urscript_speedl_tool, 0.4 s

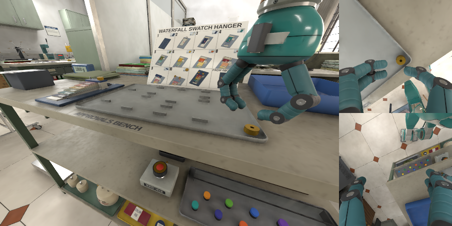R 308 -118 -108, 0 100 -1, -74 1 67, 126, tips 0 -75 146, 12 74 147, -12 74 147. L 147 98 188, -1 100 0, 40 0 -92, 31, tips 0 25 129, 12 -23 131, -12 -24 131. Base. Camera 139, 0 45 89, 100 0 0

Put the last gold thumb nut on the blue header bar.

speedl(in_tool([0.000, 0.000, 0.000, 0.00, 0.00, 0.00]), a=5) # right
rq_move(0) # right
set_thumb([0.000, 0.000, 0.000]) # right
set_index([0.000, 0.000, 0.000]) # right
set_middle([0.000, 0.000, 0.000]) # right
speedl(in_tool([0.010, 0.016, 0.011, 0.00, 0.00, 0.00]), a=5) # left
rq_move(191) # left
set_thumb([0.000, 0.000, 0.000]) # left
set_index([0.000, 0.000, 0.000]) # left
set_middle([0.000, 0.000, 0.000]) # left
set_base([0.000, 0.000, 0.000])
